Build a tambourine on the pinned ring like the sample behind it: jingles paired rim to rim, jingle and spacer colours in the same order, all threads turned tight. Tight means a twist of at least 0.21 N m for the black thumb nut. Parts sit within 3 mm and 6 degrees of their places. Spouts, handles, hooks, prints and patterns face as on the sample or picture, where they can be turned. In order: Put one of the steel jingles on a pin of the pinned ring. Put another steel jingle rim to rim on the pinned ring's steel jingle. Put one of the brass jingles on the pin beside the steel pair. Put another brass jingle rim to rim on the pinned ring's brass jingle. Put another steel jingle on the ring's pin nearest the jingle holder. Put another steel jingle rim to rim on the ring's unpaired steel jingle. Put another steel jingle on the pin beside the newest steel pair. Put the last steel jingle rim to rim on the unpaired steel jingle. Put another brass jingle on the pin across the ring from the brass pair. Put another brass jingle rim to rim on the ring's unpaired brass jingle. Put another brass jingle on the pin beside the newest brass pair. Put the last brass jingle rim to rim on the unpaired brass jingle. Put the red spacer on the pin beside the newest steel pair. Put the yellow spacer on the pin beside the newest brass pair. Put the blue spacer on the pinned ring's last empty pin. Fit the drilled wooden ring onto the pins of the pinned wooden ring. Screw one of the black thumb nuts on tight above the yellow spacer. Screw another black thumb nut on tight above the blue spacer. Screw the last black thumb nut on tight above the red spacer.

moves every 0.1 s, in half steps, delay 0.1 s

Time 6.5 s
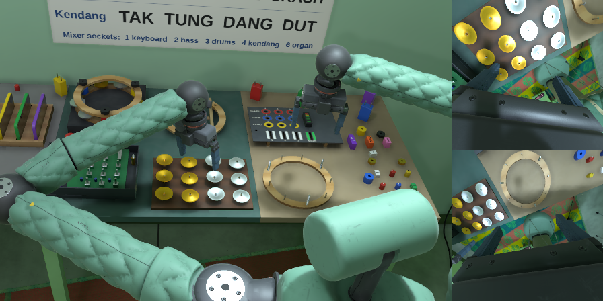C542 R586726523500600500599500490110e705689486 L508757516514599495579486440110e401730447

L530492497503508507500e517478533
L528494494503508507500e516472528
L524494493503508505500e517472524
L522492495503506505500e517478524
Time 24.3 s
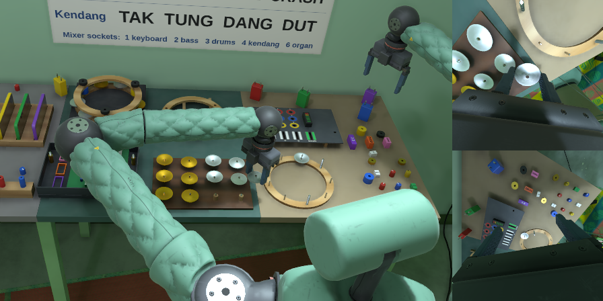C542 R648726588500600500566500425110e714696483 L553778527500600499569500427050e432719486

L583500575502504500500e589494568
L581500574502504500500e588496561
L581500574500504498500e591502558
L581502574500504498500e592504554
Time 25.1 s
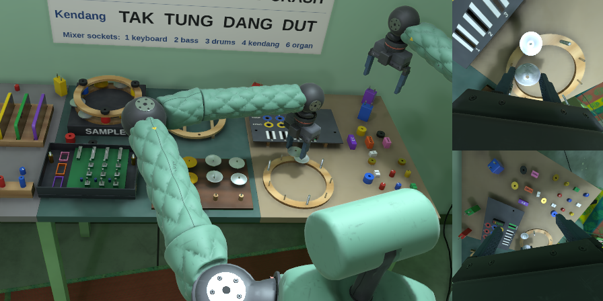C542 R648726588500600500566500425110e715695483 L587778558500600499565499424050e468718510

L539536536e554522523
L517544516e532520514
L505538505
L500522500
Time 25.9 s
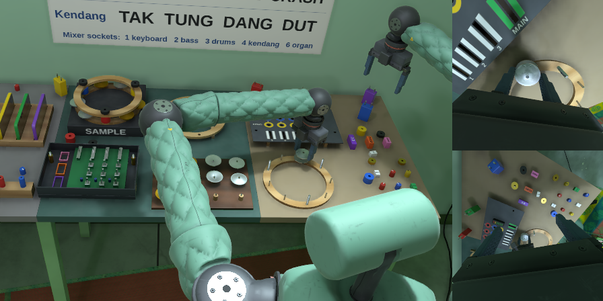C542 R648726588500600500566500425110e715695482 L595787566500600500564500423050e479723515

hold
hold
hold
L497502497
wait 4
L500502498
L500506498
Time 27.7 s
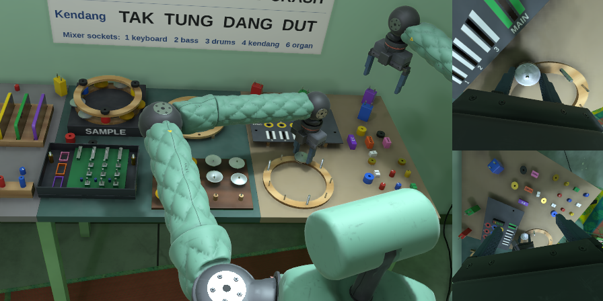C542 R648726588500600500566500425110e715695482 L595791565500600500564500423050e479725515

hold
hold
hold
L499484498
L499464498
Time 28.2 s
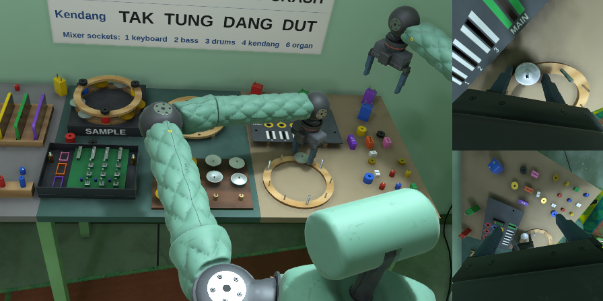C542 R648726588500600500566500425110e715695482 L594791566500600500564500423060e479725515

L491444494
L478436487e487472493
L452448475e461476483
L427470463e436488473
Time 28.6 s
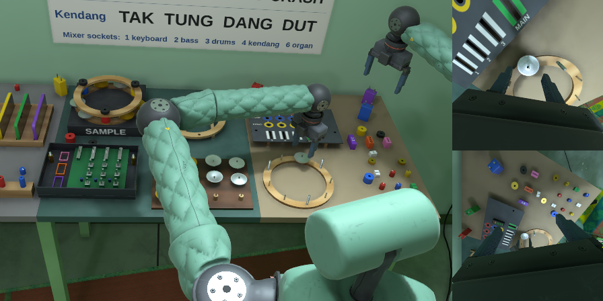C542 R648726588500600500566500425110e715695482 L593781565500600500564500423060e477720514

L408494456500502500500e420504465
L398498452e409504457
L395500447500502500500e405506449
L397500448e410508446
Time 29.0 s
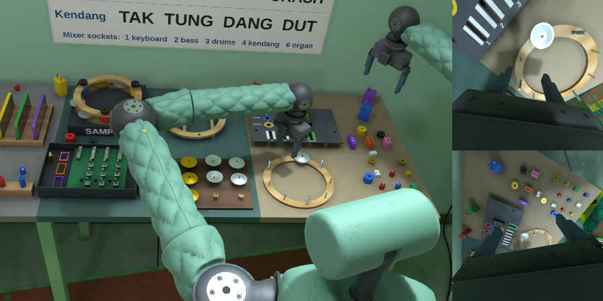C542 R648726588500600500566500425110e715695482 L575777556500600501563500422060e459718505

L397500448498504501500e411510442
L395502447e415510439
L397502448e413510433
L399502448500502500500e420512430
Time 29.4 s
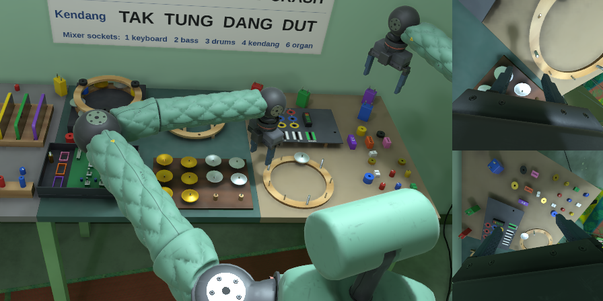C542 R648726588500600500566500425110e715695482 L553777546500600500561500421060e439719492

L398500446e421512424
L399500448500502500500e426512421
L397500448500502502500
L397500448500504502500
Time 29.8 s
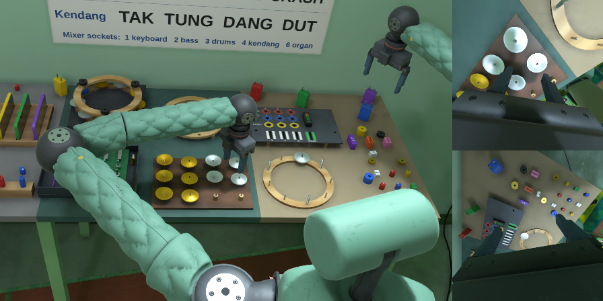C542 R648726588500600500566500425110e715695483 L532777535500600501560500420060e420721475

L397500448
L399500448
L401500448498502500500
L401500448e449512400
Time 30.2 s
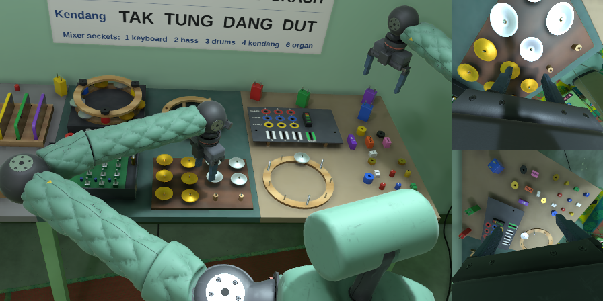C542 R647726588500600500566500425110e714696483 L510777524500600501559500419060e405725454

L403502449500502502500
L412502453500502502500
L432508464500502500500
L454516475
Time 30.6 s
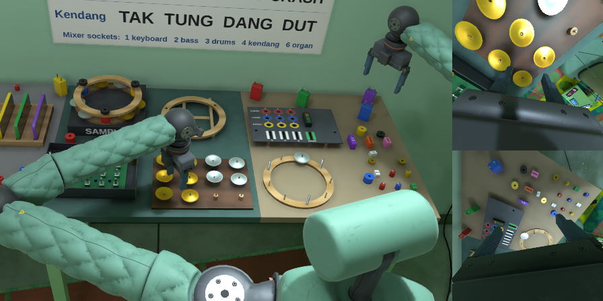C542 R648726588500600500566500425110e714696483 L490778514500600500558500418060e395729431

L476524486
L493524494
L500518498
L502510499
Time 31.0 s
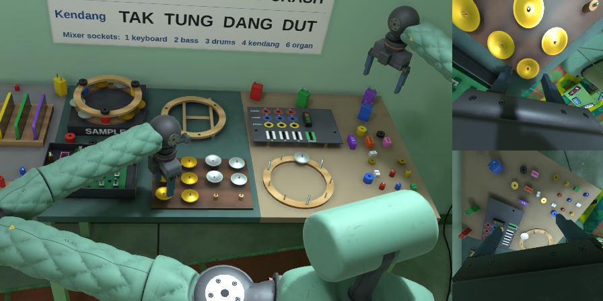C542 R648726588500600500566500425110e714696483 L483782511501600500557500418060e392732423

hold
hold
hold
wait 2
L504500499
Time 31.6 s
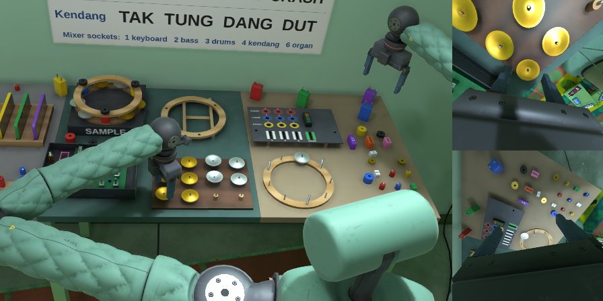C542 R647726588500600500566500425110e714696483 L483783511500600500557500418060e392732423

hold
hold
hold
L500510498
L501522496
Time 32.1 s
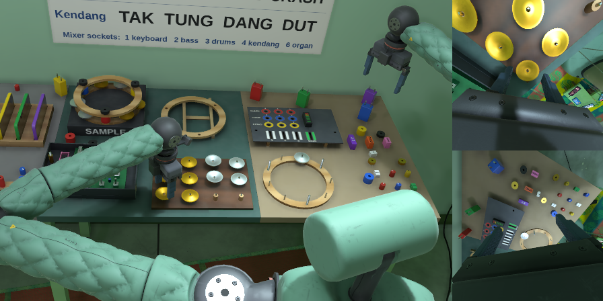C542 R648726588500600500566500425110e714696483 L484783511500600500557500418060e392732424

L501526496
L503520497
L502512499
hold
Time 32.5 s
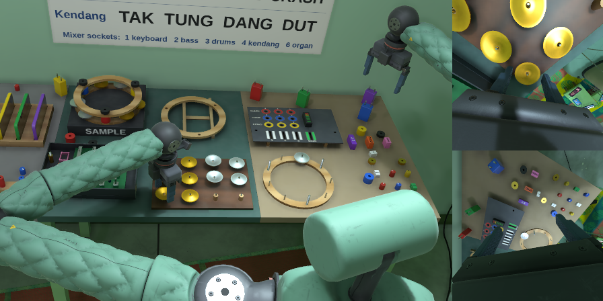C542 R647726588500600500566500425110e714696483 L483787511500600500557500418060e392733423

hold
L500500498500500500484
hold
hold
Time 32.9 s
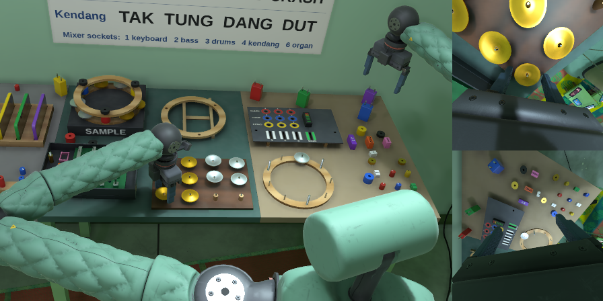C542 R648726588500600500566500425110e714696483 L483788511500600500557500418056e392733423

hold
L502496499
L502484499500500502494
L504468499
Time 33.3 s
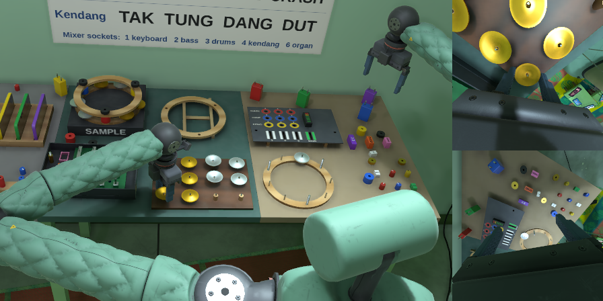C542 R648726588500600500566500425110e714696483 L483787511500600500557500418049e392733423

L512456503
L524450510500502500500
L549464526e522478567
L573482537500502500500e532474592
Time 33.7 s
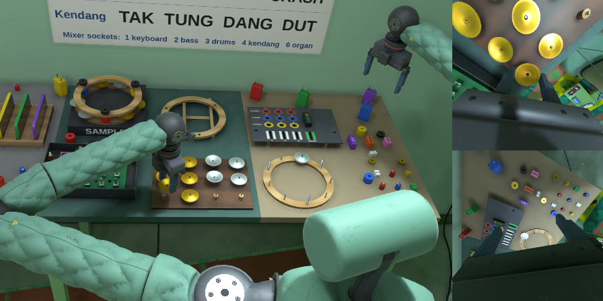C542 R648726588500600500566500425110e714696483 L487778513500600500557500418049e393731427

L590496547500502500500e546472611
L595500551
L599500552502502500500
L599500550502504500500
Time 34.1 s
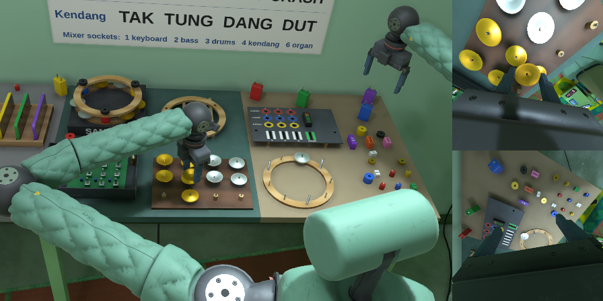C542 R648726588500600500566500425110e714696483 L505777523500600499556500417049e401726447

L597500551
L597500551500502498500e573484601
L597500551500504498500e574484595
L601498552e581488595
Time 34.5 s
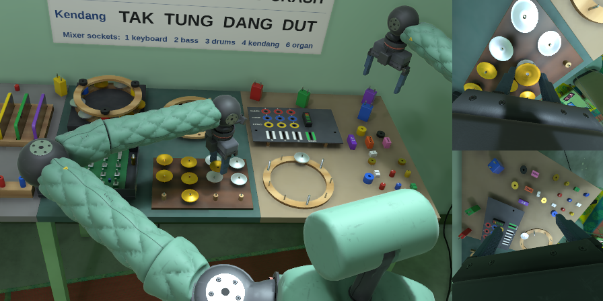C542 R647726588500600500566500425110e714696483 L526777534500600499554500416049e415723468

L597500551502502500500e584492589
L597500551502502500500e585490583
L597500551
L597500551500502500500
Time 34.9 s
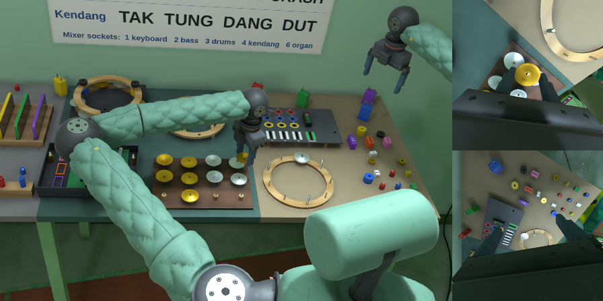C542 R648726588500600500566500425110e714696483 L546777546500600500552500415049e431720486

L597500551500504500500
L599500552e599498568
L588502547502502499500e590498556
L579506541502502499500e583500548
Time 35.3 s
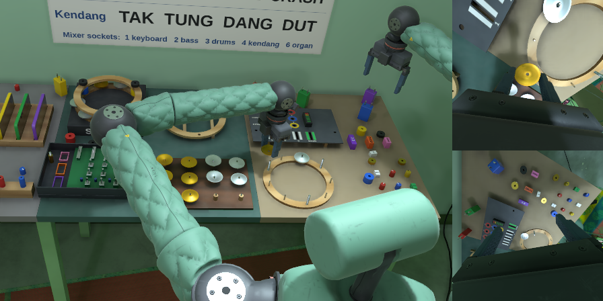C542 R648726588500600500566500425110e715695483 L566777557500600499551499414049e450719500

L559522530
L537536519
L515538507
L504528501
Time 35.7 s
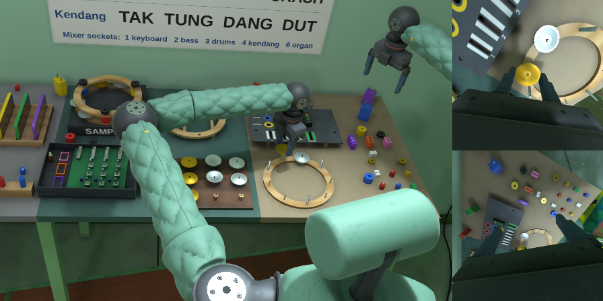C542 R648726588500600500566500425110e715695483 L577782563500600500550500413049e463720508

L500518498
hold
L500502498
hold
hold
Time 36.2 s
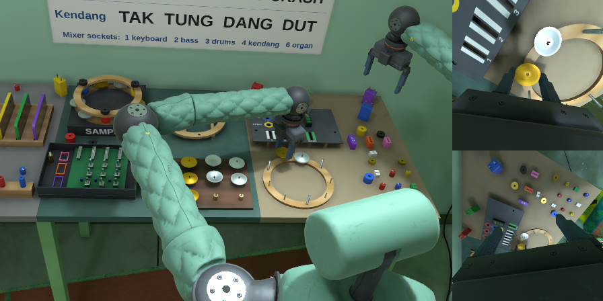C542 R648726588500600500566500425110e715695482 L577785563500600500550500413049e463722508

hold
L499500498
L497500497
hold
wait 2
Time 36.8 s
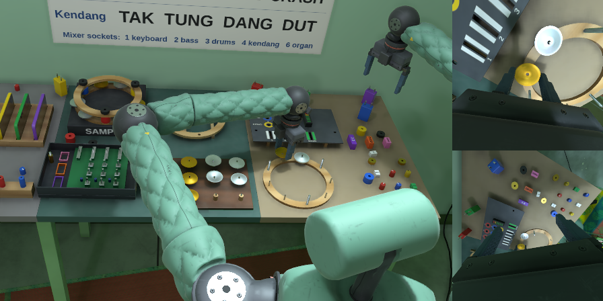C542 R648726588500600500566500425110e715695482 L577785563500600500550500413049e463722508

L498504500
L498508500
L500510498
L500510498
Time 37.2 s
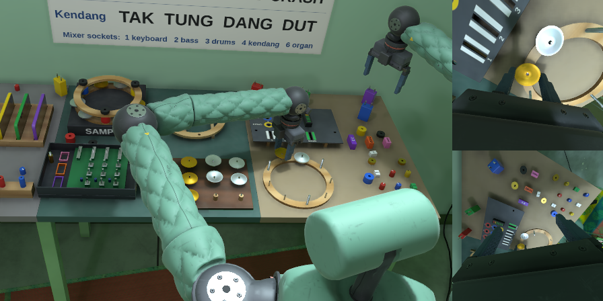C542 R648726588500600500566500425110e715695482 L577786563500600500550500413049e463723508

L500512498
L500512498
L500512498
L499512498
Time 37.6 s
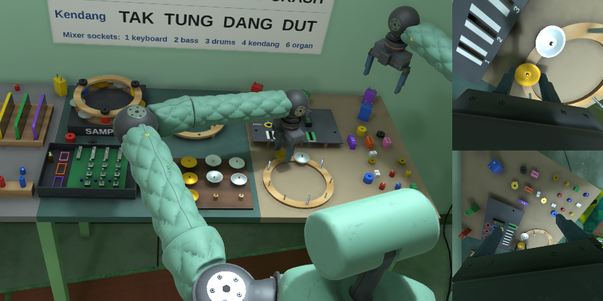C542 R648726588500600500566500425110e715695482 L577788563500600500550500413049e463724508

L499512498
L500512498
L500512498
L500510498
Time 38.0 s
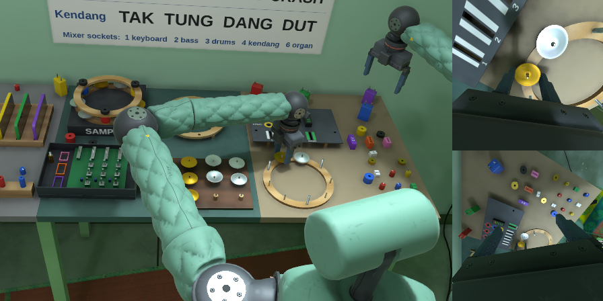C542 R648726588500600500566500425110e715695482 L577791563500600500550500413049e463725508

L499508498500502500511
hold
hold
hold
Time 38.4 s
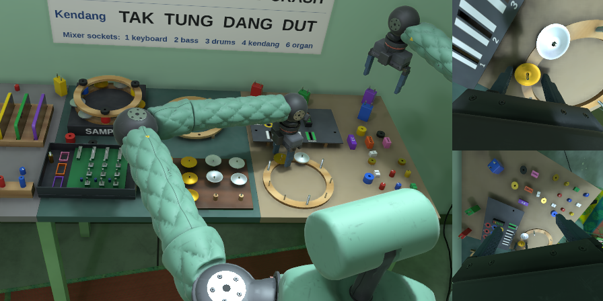C542 R648726588500600500566500425110e715695482 L577792563500600500549500413060e463726508

hold
L500500498
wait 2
L500482498
L499462498e506480501
L492442492e500470498
L479434483e488472491
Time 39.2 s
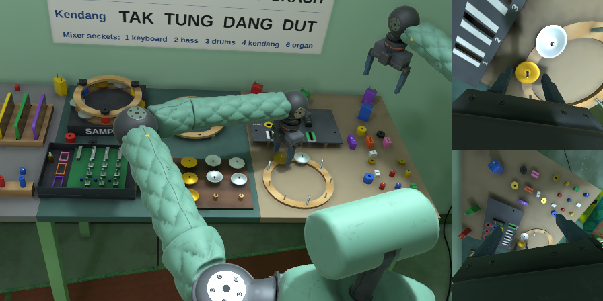C542 R648726588500600500566500425110e715695482 L577789563500600500549500413060e463724508

L456448469e458482476
L433470454e437490463
L413488441
L406496435
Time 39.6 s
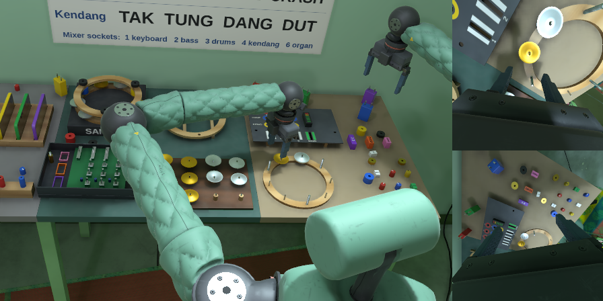C542 R648726588500600500566500425110e715696483 L568778557500600500549500413060e454719503

L403502432
L405502431
L405502431e418508430
L403502432e419508424
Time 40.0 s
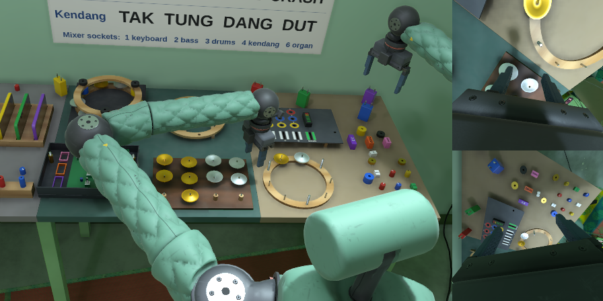C542 R648726588500600500566500425110e715696482 L549778544500600500549500413060e434721489

L407502433e424508421
L407502433e425510415
L407500433
L403500432
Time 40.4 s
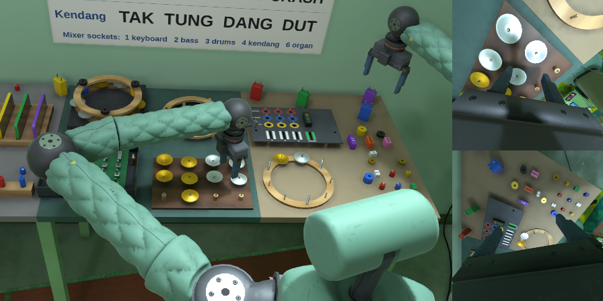C542 R648726588500600500566500425110e715696483 L528778530500600500549500413060e417722470

L409502434
L415502439
L437514455
L456526469
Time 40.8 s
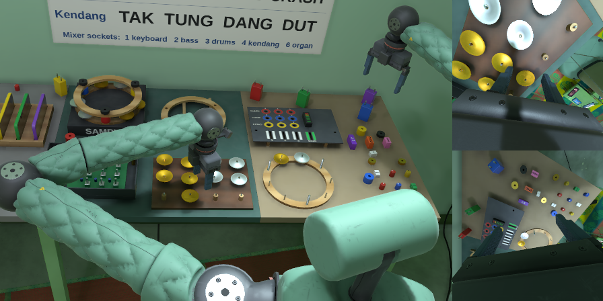C542 R647726588500600500566500425110e714696483 L509778516501600500549500413060e402726449

L479530483
L494528492
L502520499
L502510499
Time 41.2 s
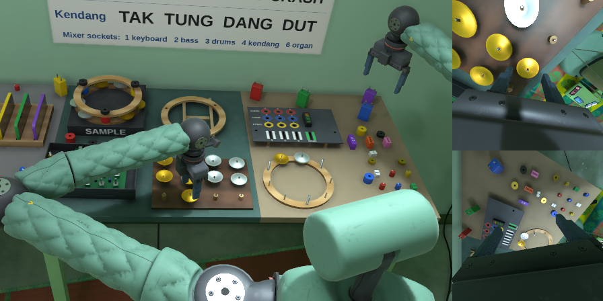C542 R648726588500600500566500425110e714696483 L503784512500600500549500413060e398729441

hold
L500500498
hold
hold
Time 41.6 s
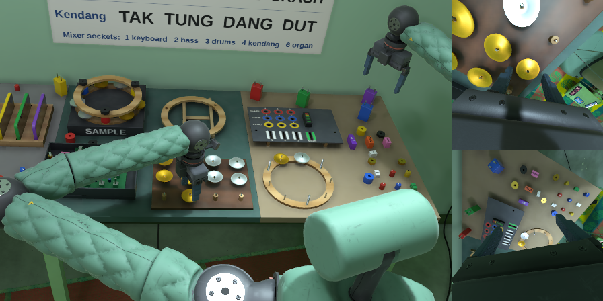C542 R647726588500600500566500425110e714696483 L502785512500600500549500413060e398729441

hold
hold
L505500497
hold
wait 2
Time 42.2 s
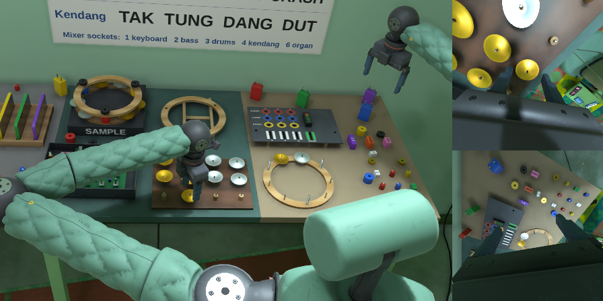C542 R648726588500600500566500425110e714696483 L503785512500600500549500413060e399729441

L502512499
L502522499
L500526498
L500522498e503498507
L500514498
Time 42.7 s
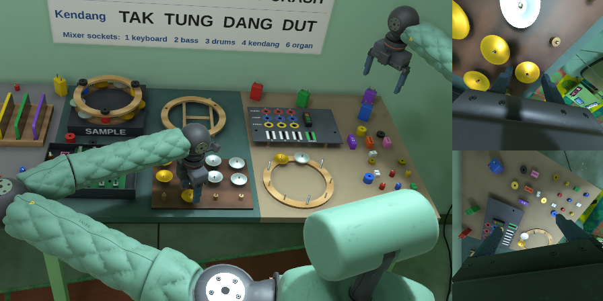C542 R648726588500600500566500425110e714696483 L503788512500600500549500413060e399730441

hold
hold
L503500497502500500484
hold
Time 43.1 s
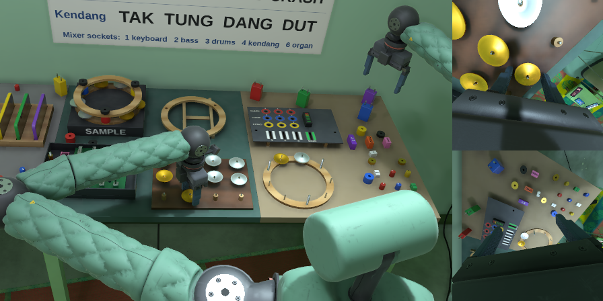C542 R648726588500600500566500425110e714696483 L503790512500600500549500413060e399730441

hold
hold
L500490498
L500474498500500500496
